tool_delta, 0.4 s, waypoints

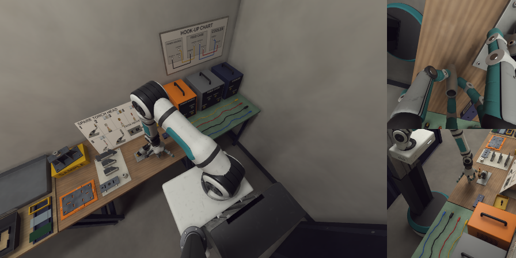R -252 939 413, 0 100 0, -1 0 100, 19, tips 0 -16 146, 99 -32 140, 11 14 146, -11 16 147, -100 -33 140. Base. Camera 1006, 0 83 56, 100 0 0

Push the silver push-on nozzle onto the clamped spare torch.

R503501400491511502485t500522486i492502505m487484488r514480486l500501501 B500500500
